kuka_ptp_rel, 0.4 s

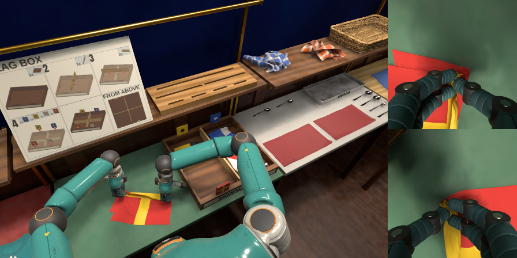R joints 89 51 -83 103 82 -74 -72, 449 -113 807, -1 3 -100, -82 58 2, 0, tips 0 -11 145, 12 3 146, -12 1 147. L joints 93 29 -80 63 87 -79 -162, 567 56 807, -2 1 -100, 82 -57 -2, 0, tips 0 10 145, 12 -3 146, -12 -2 147. Torso joints 452. Base. Camera -77 63 1795, 61 -35 -71, -48 -88 2

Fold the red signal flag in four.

R: PTP_REL {A1 -0.05, A2 -0.06, A3 -0.10, A4 0.26, A5 -0.95, A6 -0.21, A7 2.81}
L: PTP_REL {A1 -0.02, A2 -0.83, A3 0.16, A4 -1.47, A5 -0.79, A6 1.35, A7 -2.88}
L: GRIP(0.2)
